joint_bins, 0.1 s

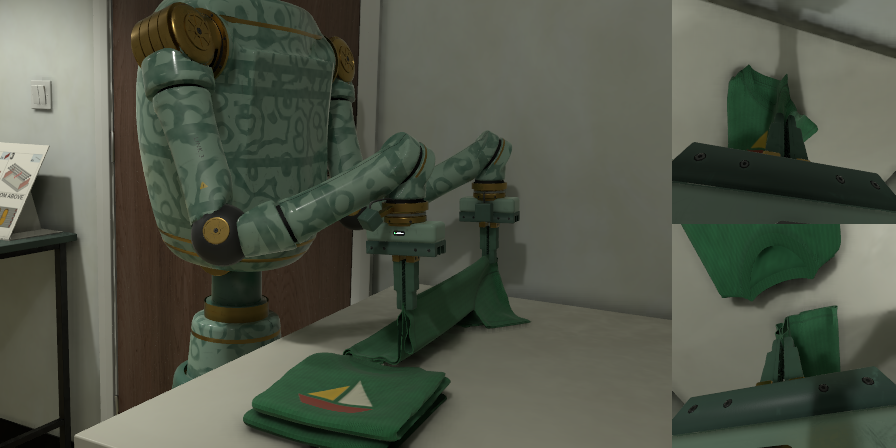R joints 25 10 -28 107 132 155 57, 420 -142 886, 7 -1 -100, -100 0 -7, 4. L joints 19 -9 14 109 59 -161 143, 418 284 886, 6 1 -100, 100 0 6, 4. Torso joints 384. Base. Camera 839 -1151 1165, -47 87 -15, 88 48 3

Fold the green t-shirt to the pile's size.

125 124 131 125 129 121 129 12 125 133 124 125 126 138 126 0 133 128 128 128
